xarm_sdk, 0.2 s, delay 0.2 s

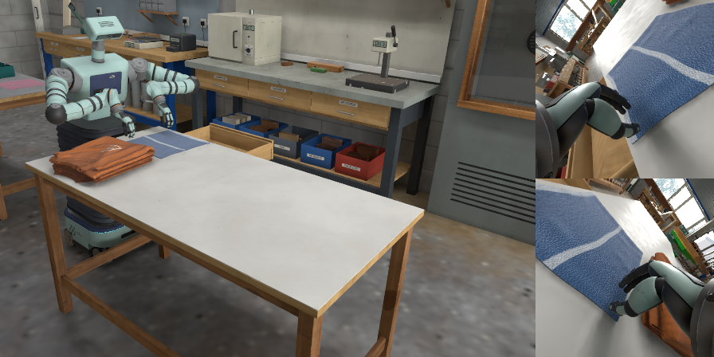R 436 -98 843, 4 0 -100, 100 0 4, 28, tips 13 19 105, 18 60 105, 3 60 105. L 441 132 844, 4 0 -100, -100 0 -4, 28, tips 13 -19 104, 18 -60 106, 4 -60 105. Base. Camera 2297 -1364 1575, -56 72 -40, 78 63 3
right.set_servo_cartesian([436.4, -97.8, 842.9, 177.6, 0.2, 89.8])
right.set_gripper_position(298)
right.move_thumb(13.1, 18.7, 104.8)
right.move_index(17.6, 59.6, 105.1)
right.move_middle(3.5, 59.5, 105.1)
left.set_servo_cartesian([441.0, 131.8, 843.9, -177.5, -0.1, -90.2])
left.set_gripper_position(299)
left.move_thumb(12.7, -18.8, 104.3)
left.move_index(17.8, -60.0, 105.7)
left.move_middle(3.8, -59.6, 105.3)
base.move(0.0, 0.0, 0.0)

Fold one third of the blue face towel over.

right.set_servo_cartesian([432.2, -98.1, 819.9, 177.6, 0.1, 89.8])
right.set_gripper_position(296)
right.move_thumb(13.0, 18.6, 104.8)
right.move_index(17.7, 60.2, 105.2)
left.set_servo_cartesian([436.7, 131.9, 820.2, -177.5, -0.1, -90.2])
left.set_gripper_position(303)
left.move_thumb(12.2, -18.1, 104.5)
left.move_index(17.8, -59.9, 105.7)
left.move_middle(3.8, -59.5, 105.4)
base.move(0.0, 0.1, 0.0)
